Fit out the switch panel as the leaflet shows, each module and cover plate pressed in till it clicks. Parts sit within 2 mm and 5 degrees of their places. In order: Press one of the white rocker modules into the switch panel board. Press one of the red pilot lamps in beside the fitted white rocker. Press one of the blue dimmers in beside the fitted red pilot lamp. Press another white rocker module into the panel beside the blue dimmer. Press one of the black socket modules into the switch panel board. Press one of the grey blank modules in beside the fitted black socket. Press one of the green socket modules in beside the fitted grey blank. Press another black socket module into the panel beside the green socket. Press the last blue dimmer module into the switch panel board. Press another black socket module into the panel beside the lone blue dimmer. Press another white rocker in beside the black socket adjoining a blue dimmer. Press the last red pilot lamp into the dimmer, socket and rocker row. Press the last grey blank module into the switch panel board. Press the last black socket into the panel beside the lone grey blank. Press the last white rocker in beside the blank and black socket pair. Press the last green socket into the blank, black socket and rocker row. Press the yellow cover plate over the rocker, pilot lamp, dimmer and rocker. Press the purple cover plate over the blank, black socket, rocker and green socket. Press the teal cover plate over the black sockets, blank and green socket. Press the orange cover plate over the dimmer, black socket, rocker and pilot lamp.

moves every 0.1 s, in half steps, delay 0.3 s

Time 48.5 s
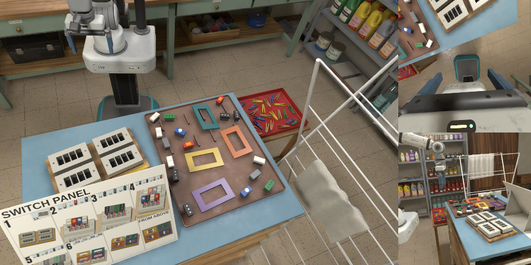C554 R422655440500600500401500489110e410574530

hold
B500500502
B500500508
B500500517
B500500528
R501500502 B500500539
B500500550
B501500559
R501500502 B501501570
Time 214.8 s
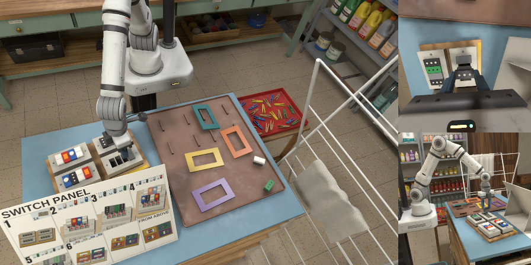C554 R451706372500600500552500415043e455590446

R500532500
R500536500
R501540502
R500542500
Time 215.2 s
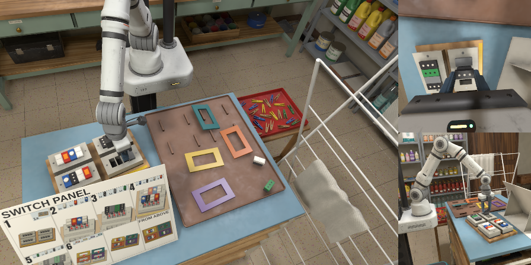C554 R451711372502600501552500415043e454592443

R500534500
hold
hold
R500512500
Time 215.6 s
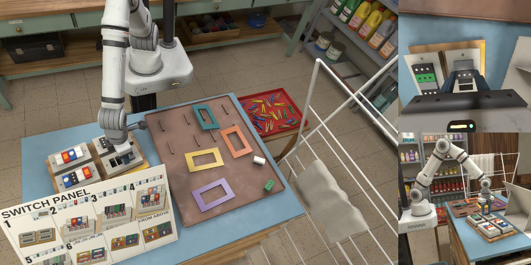C554 R451718372502600500552499415044e454594439

R500500500
R500498500
hold
hold
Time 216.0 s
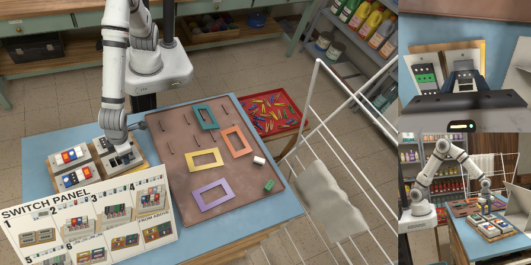C554 R451718372502600500552499415043e454594439

hold
hold
R500496500
hold
hold
R500496500500500500511
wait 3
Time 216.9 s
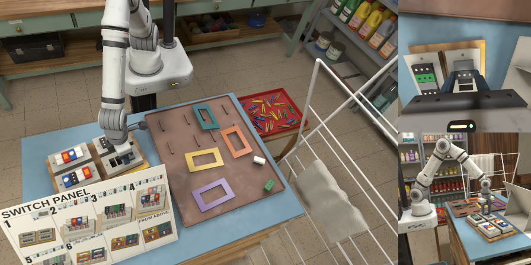C554 R451717372502600500552499415043e454594439

hold
hold
R503488500
R508466501
R528450502500496500503
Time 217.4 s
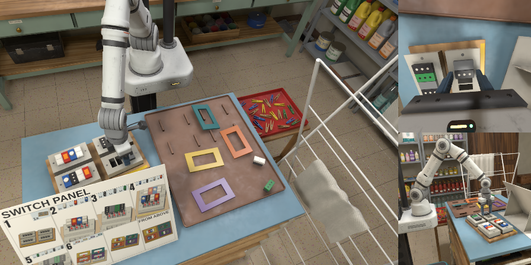C554 R451717372502600500552499415054e454594440

R558446506500492500500
R585456506500488500500
R603470506500484500500
R610484505500482500500
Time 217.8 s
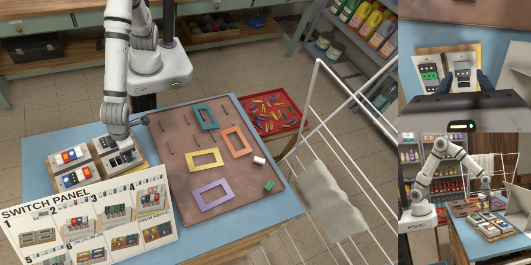C554 R454711372502600500553499415057e455591443

R613496505500482500500
R613502508500482500500
R613504508500482500500
R614502507500482500500
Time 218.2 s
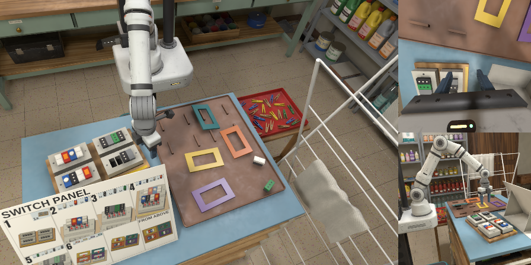C554 R474704373501600500562499422057e464589447

R616502506500482500500
R614504507502484499500
R613502508500484497500
R613502505499482498500
